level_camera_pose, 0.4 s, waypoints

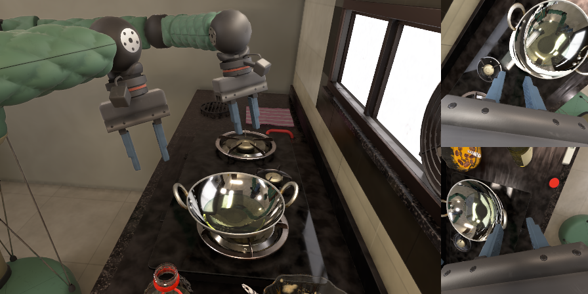R -125 287 482, 24 96 -15, -91 16 -39, 44. L 69 280 629, 23 96 -14, -91 16 -39, 34. Camera 499, 1 47 88, 100 -3 0
R469572371524596485409516461044 L517570407523596486409516461034

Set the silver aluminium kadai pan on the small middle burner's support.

R475581379527593476404526494044 L539581383526593476404526494034
